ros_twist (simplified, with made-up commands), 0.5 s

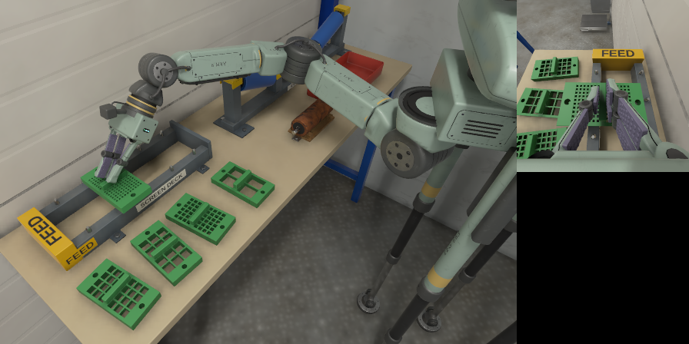R 854 200 136, 27 68 -68, 93 -38 -1, 11. Base. Camera 404 635 682, 18 -68 -71, -96 -26 1

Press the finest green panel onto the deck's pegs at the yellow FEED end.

twist: {linear: {x: 0.129, y: 0.123, z: -0.015}, angular: {x: 0.00, y: 0.00, z: 0.00}}
gripper: {position: 0.000}
cmd_vel: {linear: {x: 0.000, y: 0.000}, angular: {z: 0.000}}
